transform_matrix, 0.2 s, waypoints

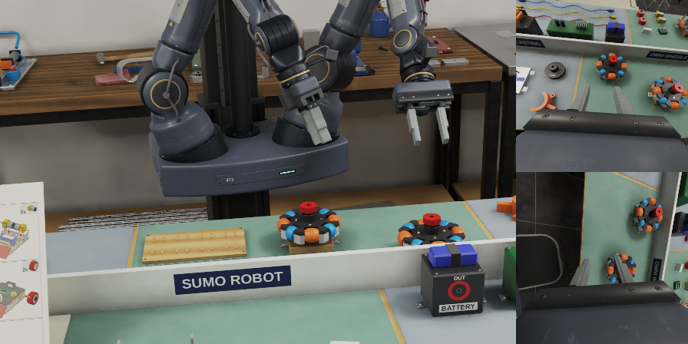R 403 76 173, 34 28 -90, 94 1 35, 45. L 497 273 177, 75 -14 -65, -18 -98 0, 45. Base. Camera 1892 -384 717, -91 20 -37, 23 97 -5
right matrix: -0.105 0.935 0.339 0.403 0.961 0.008 0.276 0.076 0.255 0.354 -0.900 0.173; gripper: 0.045
left matrix: 0.636 -0.177 0.751 0.497 -0.111 -0.984 -0.138 0.273 0.764 0.004 -0.645 0.177; gripper: 0.045
base: 0.000 0.000 0.000

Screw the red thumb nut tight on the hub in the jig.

done
